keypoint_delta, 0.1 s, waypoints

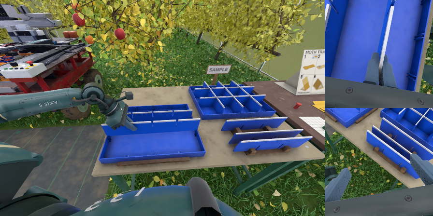R 485 238 101, -43 65 63, 59 -33 74, 110. L -126 389 321, 48 88 4, 8 0 -100, 4. Base. Camera 483, 0 65 76, 100 0 0

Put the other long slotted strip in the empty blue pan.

R501501499497497502499498501 L500507499500499505501499496 B500500500
